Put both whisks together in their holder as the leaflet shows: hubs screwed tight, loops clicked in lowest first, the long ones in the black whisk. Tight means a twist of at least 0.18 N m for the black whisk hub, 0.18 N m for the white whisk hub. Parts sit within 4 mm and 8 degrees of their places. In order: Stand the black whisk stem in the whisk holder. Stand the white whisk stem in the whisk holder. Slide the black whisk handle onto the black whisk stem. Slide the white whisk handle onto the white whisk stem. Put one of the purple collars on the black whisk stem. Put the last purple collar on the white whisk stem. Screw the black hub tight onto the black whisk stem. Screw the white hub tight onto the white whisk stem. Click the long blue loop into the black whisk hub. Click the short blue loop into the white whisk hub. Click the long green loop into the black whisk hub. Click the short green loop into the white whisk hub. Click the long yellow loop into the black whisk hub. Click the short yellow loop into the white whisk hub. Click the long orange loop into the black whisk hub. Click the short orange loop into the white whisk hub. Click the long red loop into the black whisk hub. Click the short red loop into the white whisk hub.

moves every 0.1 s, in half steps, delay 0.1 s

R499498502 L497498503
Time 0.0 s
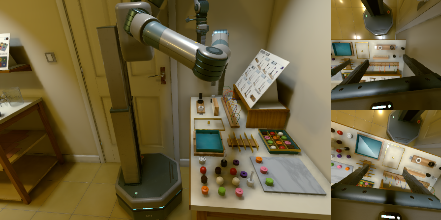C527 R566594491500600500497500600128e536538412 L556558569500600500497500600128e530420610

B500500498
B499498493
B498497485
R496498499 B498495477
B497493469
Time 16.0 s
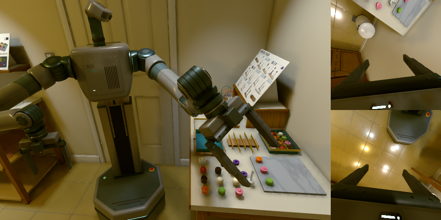C527 R372642401500600500598500519128e290586417 L559588341561573468573465558128e527584434

Le437532478
Le441524478
hold
hold
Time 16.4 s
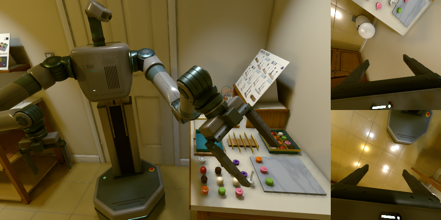C527 R372642401500600500598500519128e290586417 L558588341561573468573465558128e517590430

hold
hold
L502504524504494502500
L505510546506486506500
L506516567509480509500
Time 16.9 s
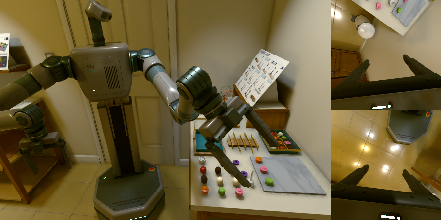C527 R372642401500600500598500519128e290586417 L558588341561573469572464559128e515591430

L503518574511478511500e484516499
L503516576513476511500e437522482
L498518584515474511500e382528464
L494520596517470511500e358520458
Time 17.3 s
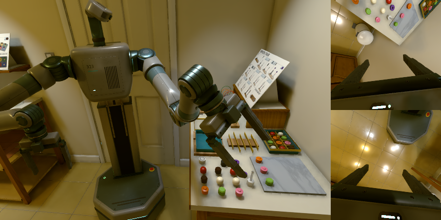C527 R372642401500600500598500519128e290586417 L560591353560578481567465565128e513594430

L489522609521466511500e360508463
L486520621523462512500e374492467
L486520623523462514500e394482473
L486518619519462515500e415478478
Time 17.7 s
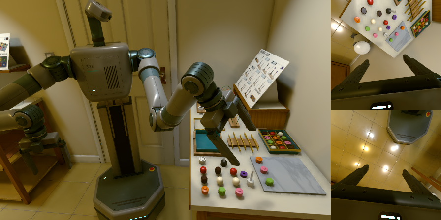C527 R372642400500600500598500519128e290586417 L558594370555583499557463573128e490597424

L493520610511462519500e439472482
L504524596501464522500e459468483
L512528583490464525500e473458482
L517528575484464525500e481450481
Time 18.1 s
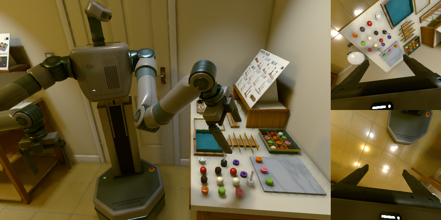C527 R372642401500600500598500519128e290586417 L557598389544588516544464582128e478593420

L513526569482464527500e485440479
L510522567482466525500e491436479
L506518563482466525500e495430480
L504514560482466525500e499426482
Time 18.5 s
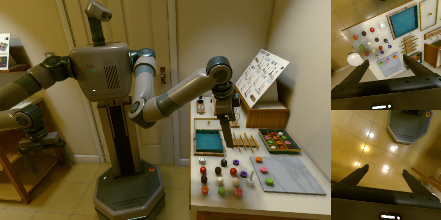C527 R372642401500600500598500519128e290586417 L559603401526596513530479593128e475584417

L506510567482464523500e507416482
L511506581485462519500e509410485
L515504599489460513500e511402487
L518502613491456509500e519402491
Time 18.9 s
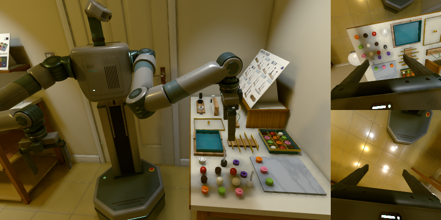C527 R372642401500600500598500519128e290586417 L560606412510599506512493599128e475570414

L516500621493456508500e530424496
Re502502500 L514500625493454508500e544454501
Re502502500 L510500621496456506500e546456503
L505498607496460506500e542456505
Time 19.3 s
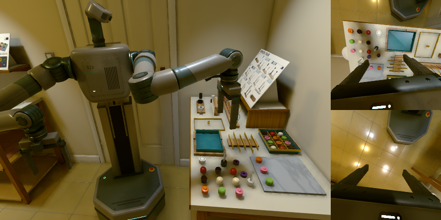C527 R372642401500600500598500519128e290587417 L563606432503600502486498599128e480556413

L500500582496470504500e530466504
L499498548498482502500e520486503
Le504498500
hold
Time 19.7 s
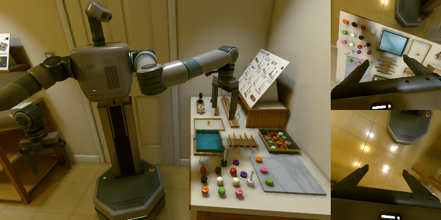C527 R372642401500600500598500519128e290587417 L563606447500600499467501594128e487549414

hold
hold
hold
hold
L502500504
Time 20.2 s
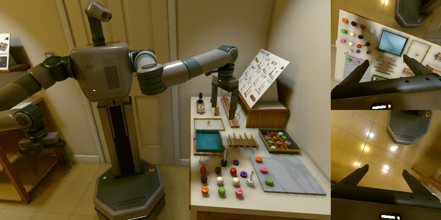C527 R372642401500600500598500519128e290586417 L563606448500600500466500594128e487549414

L504500504
hold
L502498502
hold
hold
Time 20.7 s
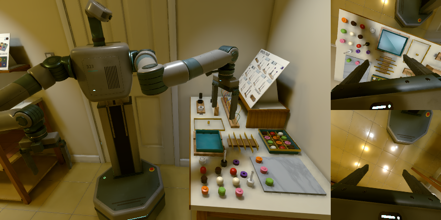C527 R372642401500600500598500519128e290586417 L564606448500600500466500594128e487549414

L500504496500492500460
L499510488500484500460
L497518478500472500460
L498522470500464500460
